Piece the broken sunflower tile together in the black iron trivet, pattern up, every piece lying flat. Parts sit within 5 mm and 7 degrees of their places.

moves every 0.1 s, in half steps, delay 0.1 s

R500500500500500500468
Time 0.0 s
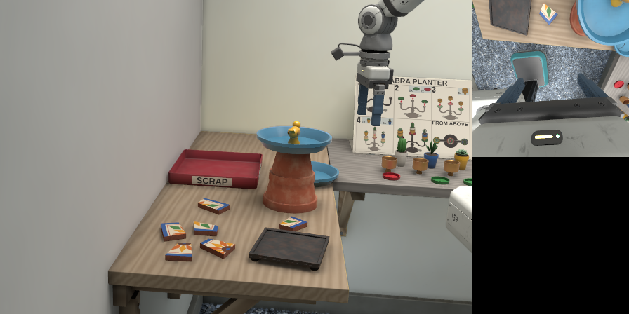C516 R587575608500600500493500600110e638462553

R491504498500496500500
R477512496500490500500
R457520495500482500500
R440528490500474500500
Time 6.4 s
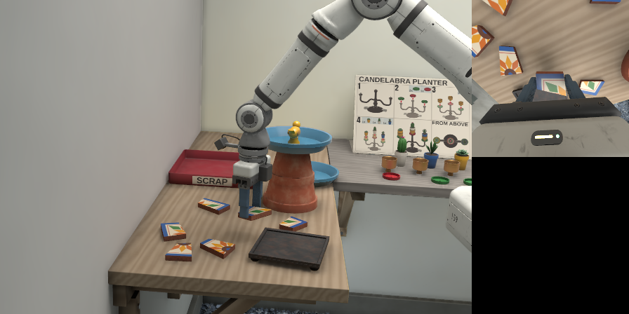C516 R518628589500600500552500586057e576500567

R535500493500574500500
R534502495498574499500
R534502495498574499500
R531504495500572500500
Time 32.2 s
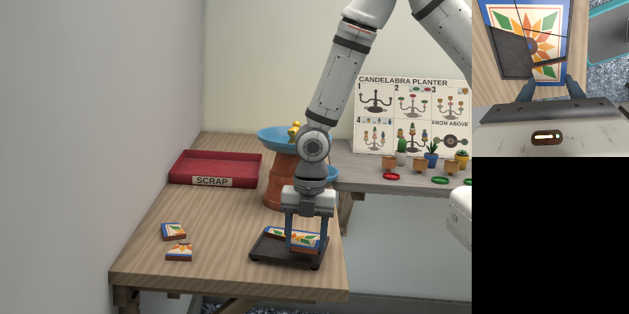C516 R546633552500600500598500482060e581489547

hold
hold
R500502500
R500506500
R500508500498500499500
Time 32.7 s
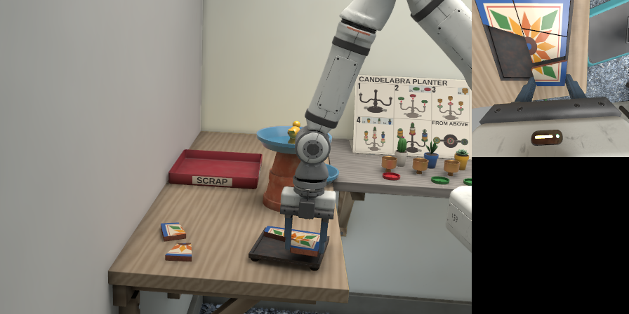C516 R546634551500600500598500481060e581490547

R500508500
R502508501
R500508503
R502510504
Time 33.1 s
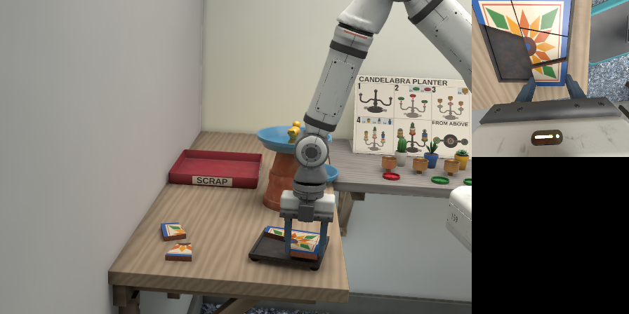C516 R546636552500600499598500481060e579491548

R500510506
R502508504
R500508503
R500506500
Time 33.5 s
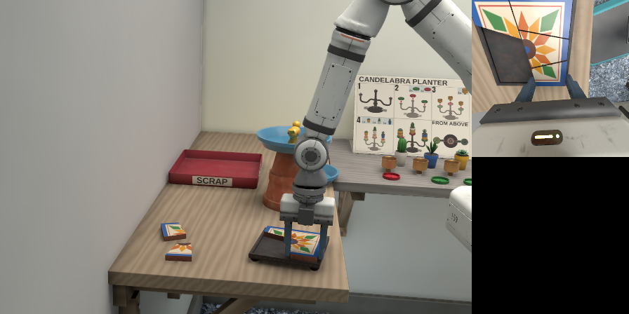C516 R546638552500600499598500481060e578493549

hold
hold
R500500500500500500510
hold
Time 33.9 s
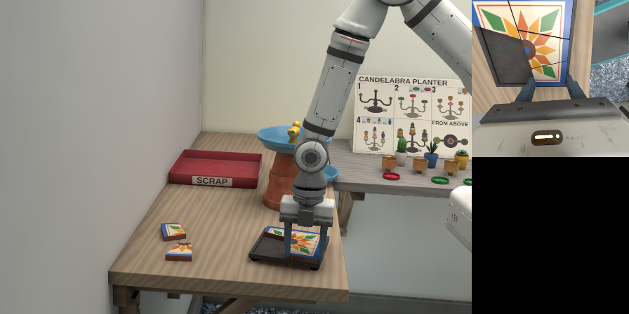C516 R546639553500600500598500481060e577493549

hold
hold
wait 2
R500484500
R496466502
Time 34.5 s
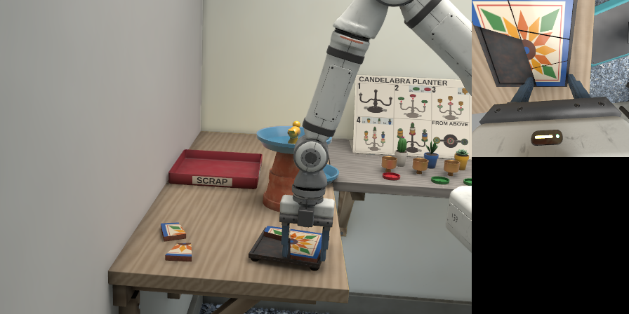C516 R546639553500600500598500481070e577493549

R477456512502496501500
R455458525503492500500
R426474540501488498500
R409488548501484498500
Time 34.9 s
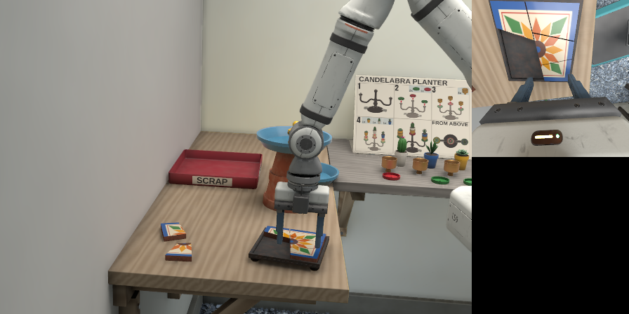C516 R541631555500600500599500484070e581489549

R400498551503482500500
R399500553504482501500
R401500554504482501500
R401500554503482500500
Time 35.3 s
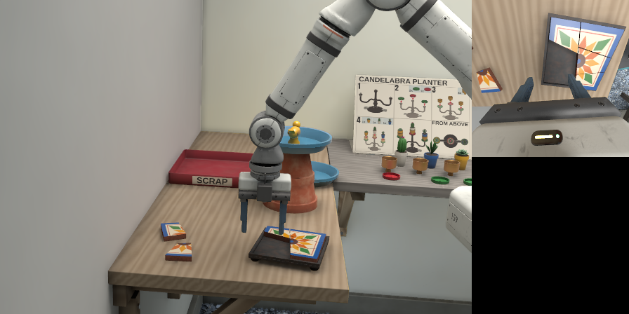C516 R521630566500600502600500496070e575497554

R400500551503482500500
R400500551503482503500
R399500553503482503500
R400500551503482503500
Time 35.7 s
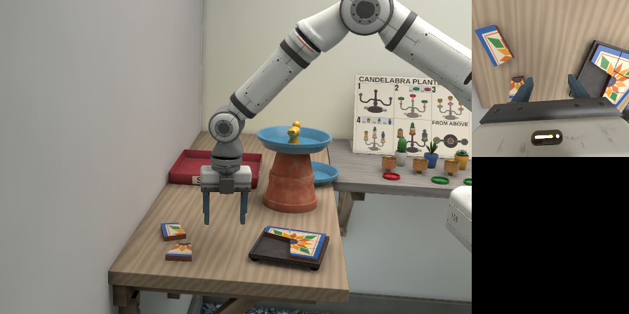C516 R500630577500600504600499509070e567509559

R404500550504482501500
R410502547503484503500
R424512540503488503500
R441524531502490501500
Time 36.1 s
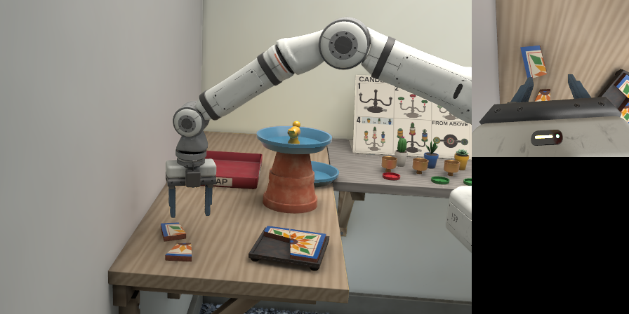C516 R480630588499600506598499522070e559528563

R463530518502494501500
R482528508
R495516503
hold
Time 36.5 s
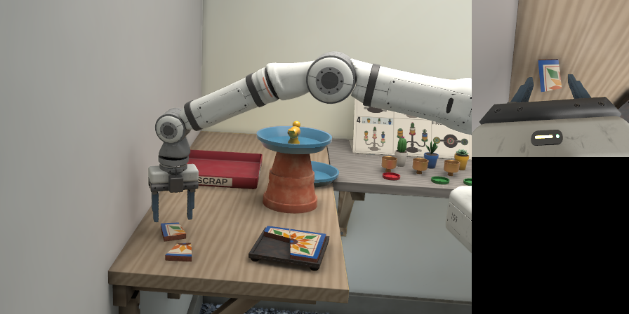C516 R471636592499600507596499526070e555544565

R500500500
hold
R500502500
R500510500
R500520500
